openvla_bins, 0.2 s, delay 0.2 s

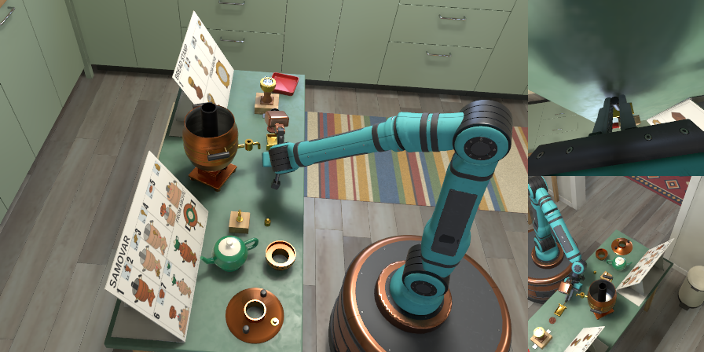R 42 -56 1619, -8 -1 100, -100 3 -8, 12. Base. Camera 1194, 4 -66 -75

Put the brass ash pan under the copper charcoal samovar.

127 124 113 128 121 120 1 128 128 128
